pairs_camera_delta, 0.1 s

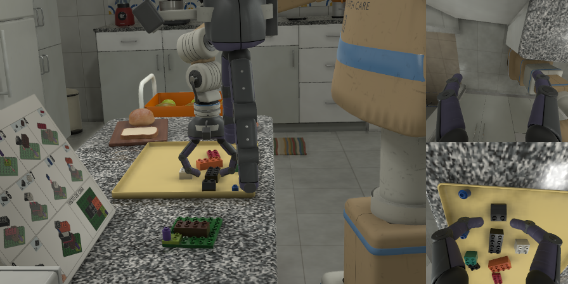R -7 81 1380, 4 96 26, -100 2 8, 43, tips 0 -30 130, 0 30 131. L 24 7 542, 4 96 26, -6 -26 96, 126, tips 0 75 146, 0 -74 147. Base. Camera 473, -4 -96 -26

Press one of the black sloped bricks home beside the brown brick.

R: position x=+0 y=+2 z=+1 grip=-1 thumb thumb_x=+0 thumb_y=+0 thumb_z=+0 index index_x=+0 index_y=+0 index_z=+0 | L: position x=+0 y=+0 z=+0
